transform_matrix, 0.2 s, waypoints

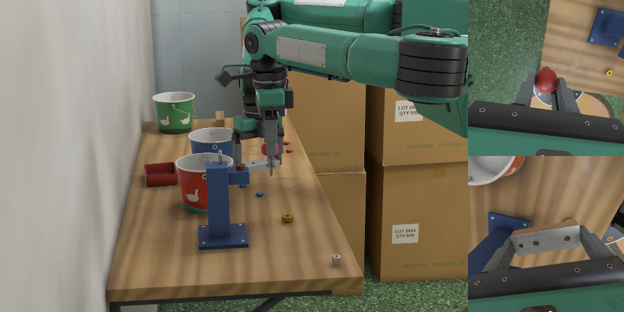R 509 -163 151, 0 0 -100, -97 -22 0, 98. L 562 141 292, -1 0 -100, -18 -98 0, 34. Base. Camera 942 1497 734, -21 -93 -31, -97 23 -3
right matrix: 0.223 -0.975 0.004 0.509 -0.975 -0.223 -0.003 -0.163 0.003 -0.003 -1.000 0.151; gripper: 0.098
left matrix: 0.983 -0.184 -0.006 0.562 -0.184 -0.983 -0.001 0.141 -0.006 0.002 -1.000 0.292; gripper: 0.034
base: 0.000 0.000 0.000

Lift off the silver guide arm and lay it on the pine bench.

right matrix: 0.536 -0.844 0.002 0.494 -0.844 -0.536 -0.010 -0.175 0.009 0.003 -1.000 0.102; gripper: 0.088
left matrix: 0.983 -0.184 -0.005 0.562 -0.184 -0.983 -0.002 0.142 -0.005 0.003 -1.000 0.292; gripper: 0.024
